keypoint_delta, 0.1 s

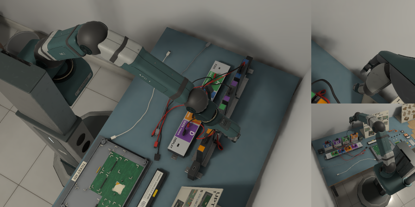R 162 1175 452, 2 100 2, 87 -1 -48, 18, tips 15 23 125, 15 69 126, 6 43 74. Base. Camera 1431, -7 89 45, 100 7 0

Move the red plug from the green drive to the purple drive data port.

R473497512524500501509497505t500506500i500496500m500500500 B500500500
